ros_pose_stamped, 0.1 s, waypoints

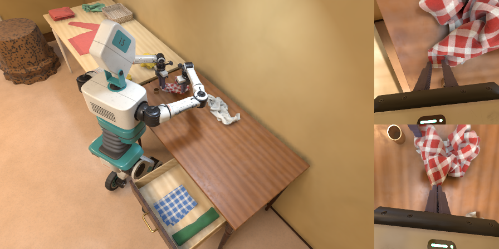R 564 -128 858, 8 18 -98, 85 -52 -3, 2. L 585 78 796, 0 0 -100, -41 -91 0, 28. Base. Camera -629 -813 2118, 57 30 -77, 50 -86 3
right_pose: {position: {x: 0.5641, y: -0.1280, z: 0.8583}, orientation: {x: -0.868, y: -0.487, z: -0.080, w: 0.061}}
right_gripper: {position: 0.0018}
left_pose: {position: {x: 0.5848, y: 0.0779, z: 0.7959}, orientation: {x: 0.978, y: -0.210, z: -0.001, w: 0.001}}
left_gripper: {position: 0.0282}
base: {forward: 0.0000, left: 0.0000, turn_left: 0.000}

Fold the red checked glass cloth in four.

right_pose: {position: {x: 0.5650, y: -0.1277, z: 0.8585}, orientation: {x: -0.868, y: -0.487, z: -0.080, w: 0.061}}
right_gripper: {position: 0.0000}
left_pose: {position: {x: 0.5847, y: 0.0778, z: 0.7939}, orientation: {x: 0.978, y: -0.210, z: 0.000, w: 0.001}}
base: {forward: 0.0000, left: 0.0000, turn_left: 0.001}
